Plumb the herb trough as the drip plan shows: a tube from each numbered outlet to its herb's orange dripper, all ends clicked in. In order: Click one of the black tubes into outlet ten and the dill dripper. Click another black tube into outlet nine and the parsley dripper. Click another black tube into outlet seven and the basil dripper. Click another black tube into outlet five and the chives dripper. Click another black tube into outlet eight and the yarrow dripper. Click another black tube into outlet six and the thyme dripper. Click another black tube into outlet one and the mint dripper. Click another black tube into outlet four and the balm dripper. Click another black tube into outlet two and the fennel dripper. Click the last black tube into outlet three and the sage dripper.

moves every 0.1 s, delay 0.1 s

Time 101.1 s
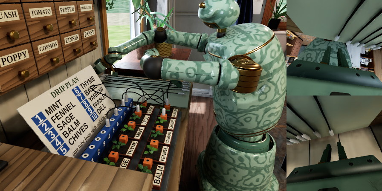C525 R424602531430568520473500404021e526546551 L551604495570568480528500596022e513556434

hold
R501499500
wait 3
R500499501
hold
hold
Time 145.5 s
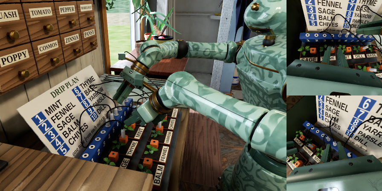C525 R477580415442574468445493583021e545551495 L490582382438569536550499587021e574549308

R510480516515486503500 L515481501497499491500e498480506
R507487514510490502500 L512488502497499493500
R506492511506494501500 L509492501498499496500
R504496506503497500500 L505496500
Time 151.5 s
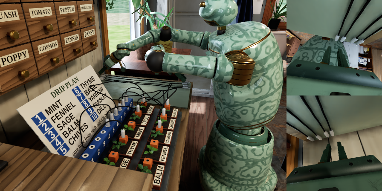C525 R434602551430568520473500404021e535547571 L561604514570569479528500596021e516556453

hold
hold
hold
R503502498 L497503500
R507506496500499500500 L495507501
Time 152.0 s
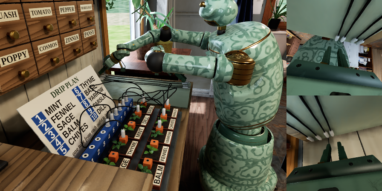C525 R434602551430568520473500404021e535548571 L561604514570568479529500596021e516557453

R509512495500498500500 L493512501
R510516495500497500500 L493516501500501501500
R508518496500497500500 L495518501
R505517498 L497518500
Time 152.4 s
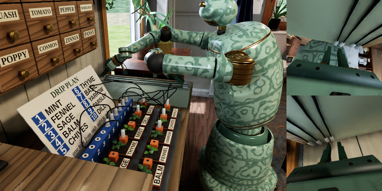C525 R437607549429568518475500403021e536549573 L558609515570568479529500596021e516558454

R502513499 L499513500
R501509499 L500508500
R501503500 L501504500
hold
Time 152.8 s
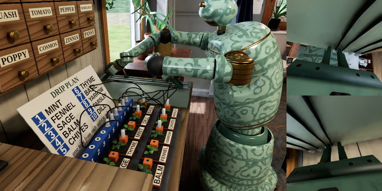C525 R438613549429568517476500403021e536552573 L557615515570568478529500596021e517561455

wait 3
L500499500
hold
L500500500
hold
hold
R501499500500500500479 L501500500500500500479
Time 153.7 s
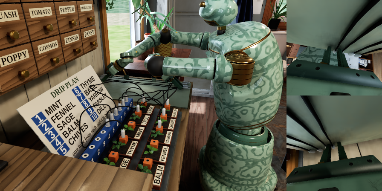C525 R438613549429568517476500403021e536552573 L557615515570568478529500596021e517562455

hold
hold
hold
R500499499
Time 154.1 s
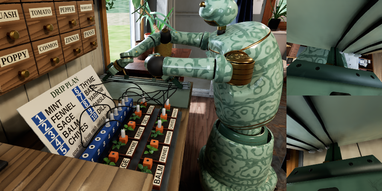C525 R438613549429568517476500403002e536552573 L557615515570568478529500596003e517562455

R500499498500498500500 L500499498500502500500
R500499496500497500500 L499499497500503500500
R500499497500497500500 L500499497500503500500
L500499497
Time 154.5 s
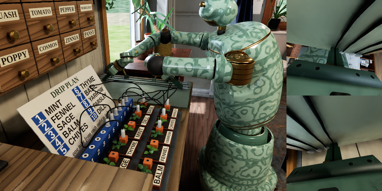C525 R438613548429568516479500402002e536552574 L556615514569568476532500595003e517561456

R500499499
hold
hold
hold
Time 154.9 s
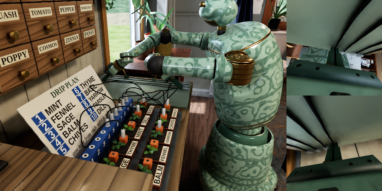C525 R437613547429568515480500402002e536552573 L556615513569568476533500594003e517561456

R501499500500500500523 L501499500500500500522
hold
hold
R500499500
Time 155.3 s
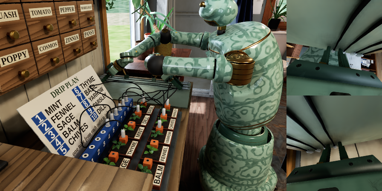C525 R437613547429568515480500402025e536552574 L556615513569568476533500594025e517561456

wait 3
R499499500 L502500499
R497499500 L504500499
R495499501500501500500 L506500498
R494499502 L508499497500499500500
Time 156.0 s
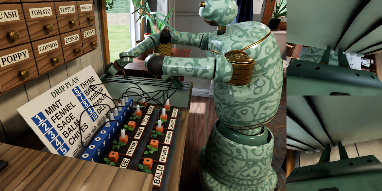C525 R437613547429568515480500402025e535552573 L557615513569568476533500594025e517561455

R492499502 L509499497
R492499501 L509500497
R494500501 L507501498
R496500501 L505501498
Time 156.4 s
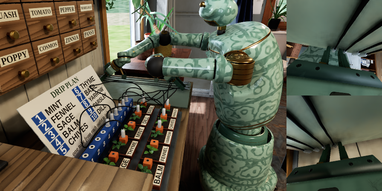C525 R433613548429569515479500402025e534554570 L560615512569568476532500595025e516562454

R498500500
L501501500
hold
hold
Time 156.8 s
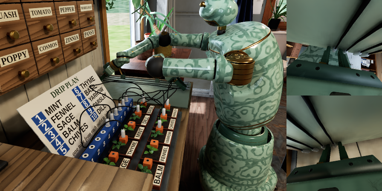C525 R432613548429568515479500402025e534555569 L562615512569568476532500595025e516562454

R501500500500500500475 L500501500501500501475
hold
L500500500500500500500
hold
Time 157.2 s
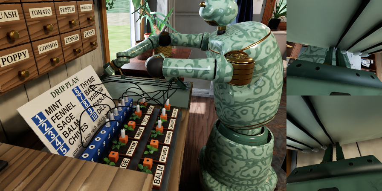C525 R432613548429568516479501402011e534555569 L562615512569568477532500595012e516562453

hold
hold
R505489499 L500488500
R511477497499501500500 L499475500500500502500
R519464493495505497500 L499461498500499509500
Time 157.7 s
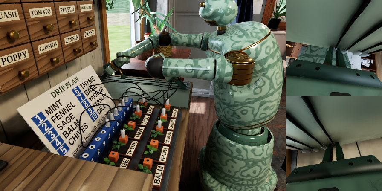C525 R433612548429568515479501402012e534554570 L561614512569568476532500595012e516561453

R526459490490511493500 L498454495499497516500
R529462486484518490500 L496457492498496520500
R529469484479523487500 L494464490498496520500
R528475482477525485500 L490470487499496520500
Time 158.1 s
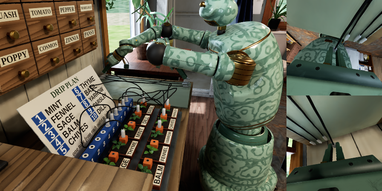C525 R442597544436575516464489407012e537541573 L560597510555581479527507596012e516545450

R527478481477525485500 L487474484499496519500
R526480479477525485500 L485476481498497518500
R526482477477525485500 L483479479498497518500
R526483474477525485500 L480481476498496518500
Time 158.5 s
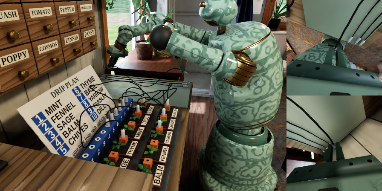C525 R455587535460591505427471438012e538535570 L553584503529594480518515597012e520525442

R527484472476525485500 L476482472499496518500
R527485470476525485500 L472483469499497518500
R527485467476525485500 L467484465498497518500
R527485463477524486500 L462486460498496518500
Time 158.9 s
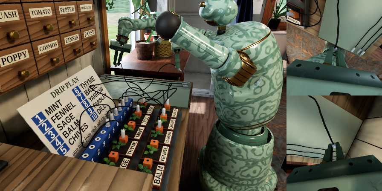C525 R464581525475596487407473474012e538534571 L543577493508598481509519598012e524517432

R527486461477524486500 L458487455498496518500
R526488459478523486500 L455489452498497517500e515492454
R523489460480520488500 L454491452498497515500e513500454
R521490460483518489500 L453493452499498513500e510509455
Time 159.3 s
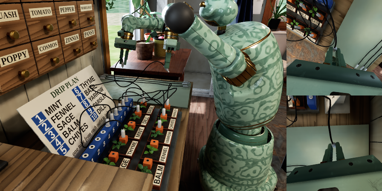C525 R475576508485591463402489514012e539537574 L526572475484596479499521598012e530510413

R520491461484516490500 L452494452499498512500e510513457
R519491462486514492500 L453495452499498511500e510517460
R517492463488513493500 L453497451498498510500e510518464
R516493463489511493500 L452498451498498508500
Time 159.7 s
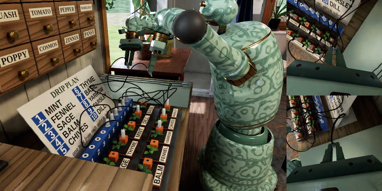C525 R483572492485583446408508538012e538541575 L505569455469593478492520598012e535516395

R515493464490510494500 L452498452499498507500
R514495466491509495500 L453499452499499507500
R512495466492507496500 L453500452499499507500
R511495468494506497500 L456500456499499505500
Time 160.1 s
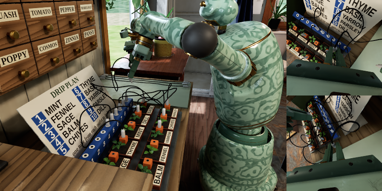C525 R489570475483575436417524550012e536544569 L482568432459588476488520597012e540524380

R510496472495505497500 L460501460499499504500
R508497479496504498500 L469501468499499504500
R506498485 L477501477
R503498492499501500500 L488500487
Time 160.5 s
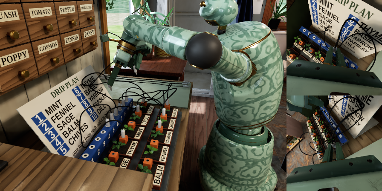C525 R492569465481572433421530554012e534544565 L468568419455586475485520597012e541527377

R501499497 L496500496
hold
hold
hold
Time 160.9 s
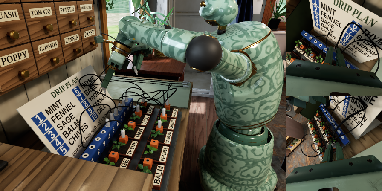C525 R493569462481571433422530554012e534544563 L465569416455585475485520597012e541528377

hold
hold
R500499501
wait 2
R501500500
hold
B499503501
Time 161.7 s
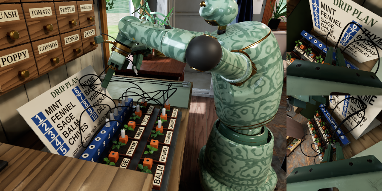C525 R493569463481571433422530554012e534544563 L465569416455586475485520597012e540528377

B497512505
B494525510
B492536514
L501500497 B490544516
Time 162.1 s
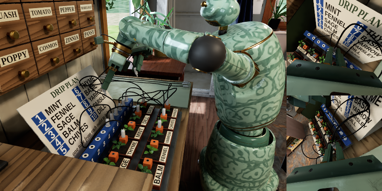C525 R493569456482571432421530553012e533545557 L466568408455585474483521596012e542528370

B489545517
B490542515
B492534513
B495523509
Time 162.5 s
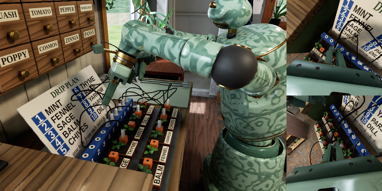C525 R497569427485572432418530549012e531544528 L472569378456586472479520596012e551528343

B498510504
hold
hold
hold
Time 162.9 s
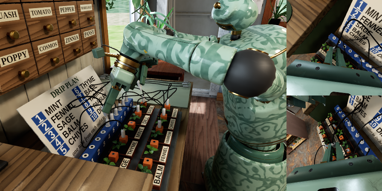C525 R497569422486571431418530548012e531544525 L473569373457586471478521595012e552528340

hold
hold
hold
hold
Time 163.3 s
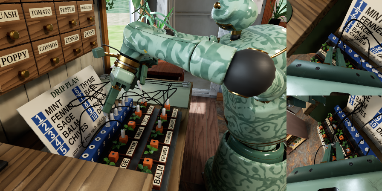C525 R498569421486571431418530548012e531544525 L473569372457586471477520595012e552528340

hold
hold
R499504495501500503500 L496504495501500503500
R497510490503500506500 L491510489503500507500
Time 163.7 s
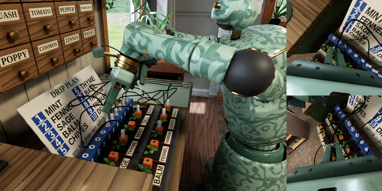C525 R497569421486571432418530548012e531544524 L473569372456585472477520595012e552529339

R495519485506500512500 L487519483506500513500
R495524484507501517500 L486524482508500518500
R496527486507501517500 L489527485508500517500
R498526491506500513500 L493526490506500513500
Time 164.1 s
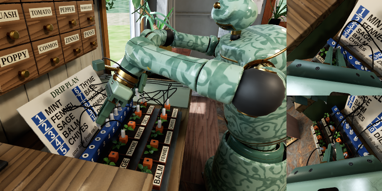C525 R495576416475573437414513550012e531544519 L468576367443579478475509596012e556538333

R499521496503500507500 L496521495504500508500
R500514498 L498514498
R501507500500500501500 L500507500
R501503500 L501503500
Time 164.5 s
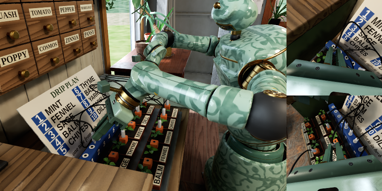C525 R494585414466573441414500551012e531545516 L466585364434573483475499597012e560546328

hold
hold
hold
R498501496 L496501499
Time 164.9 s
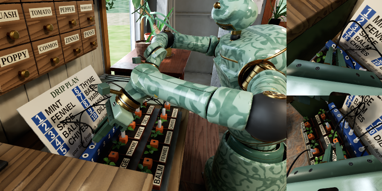C525 R494586413465573441414500550012e530546516 L466586364434573483475499597012e560546328

R495503491 L491504498
R493507487 L486508497
R491508485 L484509497
R493509487 L487510497
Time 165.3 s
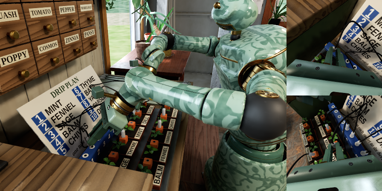C525 R492589409466573441414500550012e530547512 L461589363434573483475500597012e558546330

R495509491 L492511498
R498508496 L497510499
R500506499 L499508500
R501503500
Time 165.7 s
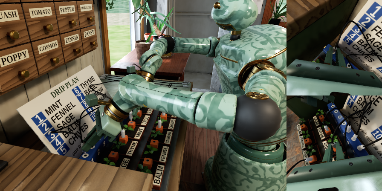C525 R489593406465573441414500550012e530550507 L458594362434573483475500597012e555548331

hold
L501499500
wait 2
L501500500
R501500500 L501501500
R501502500 L501503500
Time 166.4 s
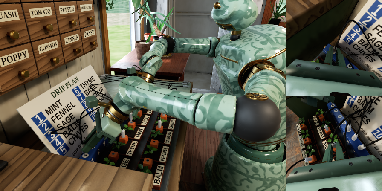C525 R489593406465573441414500550012e530551507 L458595362434573483475500597012e555548331

R501505500 L501504500
R501505500 L501505500
R500505500 L501506499
R501506500 L500507499
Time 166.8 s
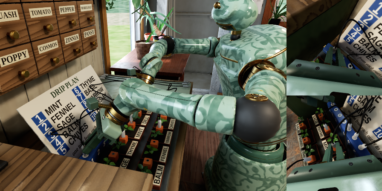C525 R490595406465573441414500551012e530552507 L458596363434573483475499597011e555549331

R501507500 L500509499
R501509500 L500509499
R501509500 L500511499
R501511500 L500513499e497499502
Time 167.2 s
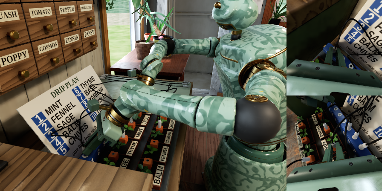C525 R490596406464572441414499551012e530553508 L458597363433572483475499597011e555549331

R501513500 L500515499
R501513499 L500513499
R501510499
hold
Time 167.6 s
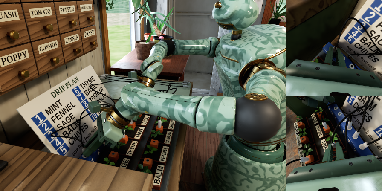C525 R490597406464571440414499550012e530554508 L458598363432571483475500597012e555549331

hold
R501505500 L500507499
R501501500 L500502499
R501499500 L500499499
R501497500 L501498499
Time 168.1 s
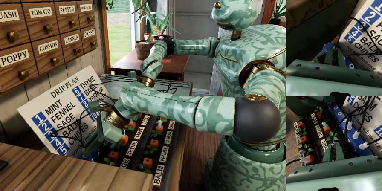C525 R490597406465572440414499550012e530554508 L458598363433572483475500597012e555549331

L501497499
hold
hold
hold
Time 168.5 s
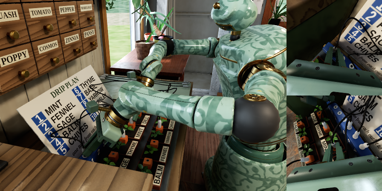C525 R489597406466573442414500550012e530553507 L458598363434573484475499597012e555549331

R501499500 L501498500500500500500
hold
hold
hold
R501499500500500500500 L501499500
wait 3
R501499500500500500510 L501499500500500500510
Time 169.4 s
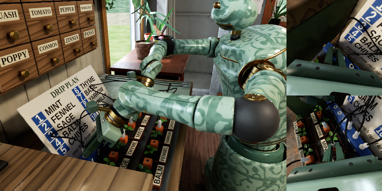C525 R489597406465574442414500551012e530553507 L458598363434574484475499597012e555549331

R501499500500500500509
hold
hold
R501497501 L502497500
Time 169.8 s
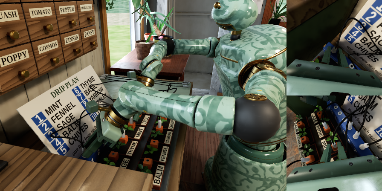C525 R490597406465574442414499551021e530553507 L458598362434574484475499597022e555549331

R503487504499500500500 L505487501499499501500
R505474508 L509475502499500500500
R507461511502498501500 L515462504500501498500
R509454512505495503500 L519454504500501494500
